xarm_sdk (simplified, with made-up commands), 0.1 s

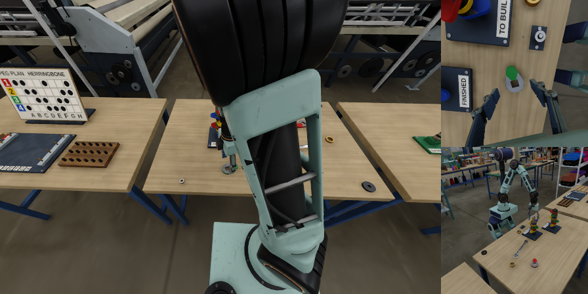R 364 124 911, -1 0 -100, -93 -38 1, 80. Base. Camera -5 139 1487, 62 3 -78, 5 -100 0
arm.set_servo_cartesian([364.0, 123.6, 910.8, 179.6, -0.1, -67.9])
arm.set_gripper_position(495)
base.move(0.0, 0.0, 0.0)

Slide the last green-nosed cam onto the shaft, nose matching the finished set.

arm.set_servo_cartesian([364.0, 123.6, 893.8, 179.6, -0.1, -67.9])
base.move(0.0, -0.2, 0.0)
